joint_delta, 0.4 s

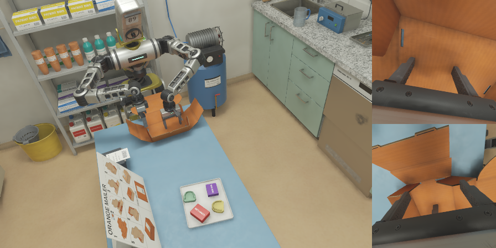R joints 85 33 -84 104 84 -94 -16, 431 -103 98, 5 0 -100, -100 6 -5, 105. L joints 94 17 -112 86 -84 70 64, 464 53 15, 0 0 -100, -5 -100 0, 80. Torso joints 401. Base. Camera 1748 -256 1165, -72 22 -66, 38 92 -11

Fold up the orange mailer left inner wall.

R490474500409516500436499 L488495494490497492498501 T499 B500500500
